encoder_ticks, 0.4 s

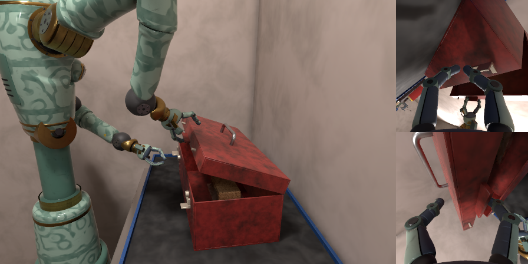R joints -23 117 -55 140 -50 -61 -11, 234 -349 223, 82 -9 -57, -49 39 -78, 48, tips 0 -28 96, 0 32 97. L joints 27 13 -84 75 -138 -7 32, 287 -161 67, 33 -91 -27, 71 5 70, 3, tips 0 7 96, 0 -7 97. Torso joints 662. Camera -249 -822 431, 70 65 -30, 68 -73 0
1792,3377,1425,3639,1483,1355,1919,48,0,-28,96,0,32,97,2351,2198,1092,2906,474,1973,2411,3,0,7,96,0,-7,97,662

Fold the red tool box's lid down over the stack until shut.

1737,3078,1454,3518,1397,1245,1694,32,0,-27,96,0,21,96,2353,2200,1089,2907,476,1968,2414,3,0,7,97,0,-7,97,662
